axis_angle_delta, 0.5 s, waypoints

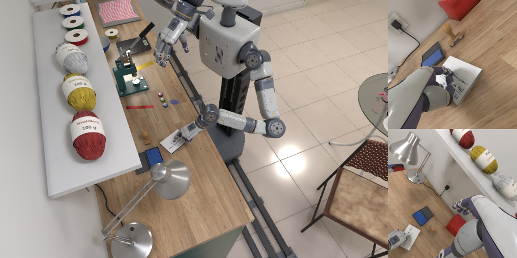R 497 119 514, 2 0 -100, 100 0 2, 96, tips 15 -12 123, 21 106 124, 4 106 125, -13 107 122, -28 104 102. L 500 173 12, 6 -3 -100, -91 41 -7, 0, tips 32 -78 94, 29 -111 121, 6 -40 64, -10 -38 59, -22 -37 54. Base. Camera 988 728 1135, -41 -42 -81, -72 70 0

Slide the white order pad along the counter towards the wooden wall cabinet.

right position: 0.1 0.0 0.0; rotation: -0.92 0.34 -0.19 0.1
left position: 2.4 9.6 -0.2; rotation: 0.03 0.03 1.00 19.4; thumb: 0.1 0.0 0.0; index: -0.2 0.4 0.1; middle: 0.0 0.0 0.0; ring: 0.0 0.0 0.0; little: 0.0 0.0 0.1
base: 0.0 0.0 0.0
